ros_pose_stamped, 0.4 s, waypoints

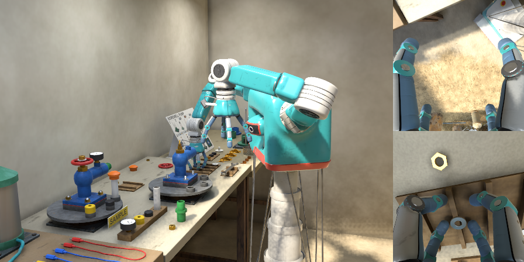R 349 -387 24, -1 2 -100, -99 -15 1, 44, tips 0 -29 123, 29 0 123, 0 29 123, -29 0 123. L 305 402 328, 0 0 -100, 0 -100 0, 126, tips 0 73 123, 73 0 123, 0 -73 123, -73 0 123. Base. Camera 481 1699 605, -6 -98 -19, -100 7 -2
right_pose: {position: {x: 0.3495, y: -0.3869, z: 0.0238}, orientation: {x: -0.759, y: 0.651, z: 0.011, w: 0.001}}
right_gripper: {position: 0.0443}
right_thumb: {thumb_x: 0.0000, thumb_y: -0.0291, thumb_z: 0.1231}
right_index: {index_x: 0.0288, index_y: 0.0000, index_z: 0.1233}
right_middle: {middle_x: 0.0000, middle_y: 0.0286, middle_z: 0.1233}
right_ring: {ring_x: -0.0291, ring_y: 0.0000, ring_z: 0.1231}
left_pose: {position: {x: 0.3048, y: 0.4023, z: 0.3278}, orientation: {x: -1.000, y: 0.000, z: 0.001, w: 0.000}}
left_gripper: {position: 0.1261}
left_thumb: {thumb_x: 0.0000, thumb_y: 0.0727, thumb_z: 0.1231}
left_index: {index_x: 0.0728, index_y: 0.0000, index_z: 0.1231}
left_middle: {middle_x: 0.0000, middle_y: -0.0728, middle_z: 0.1231}
left_ring: {ring_x: -0.0728, ring_y: 0.0000, ring_z: 0.1231}
base: {forward: 0.0000, left: 0.0000, turn_left: 0.000}

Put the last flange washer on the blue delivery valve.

right_pose: {position: {x: 0.3489, y: -0.3876, z: 0.0222}, orientation: {x: -0.757, y: 0.653, z: 0.009, w: 0.002}}
right_gripper: {position: 0.0396}
right_thumb: {thumb_x: 0.0000, thumb_y: -0.0292, thumb_z: 0.1231}
right_index: {index_x: 0.0238, index_y: 0.0000, index_z: 0.1233}
right_middle: {middle_x: 0.0000, middle_y: 0.0236, middle_z: 0.1233}
right_ring: {ring_x: -0.0241, ring_y: 0.0000, ring_z: 0.1231}
left_pose: {position: {x: 0.3045, y: 0.4025, z: 0.3279}, orientation: {x: -1.000, y: 0.000, z: 0.000, w: 0.000}}
base: {forward: 0.0002, left: 0.0000, turn_left: 0.000}
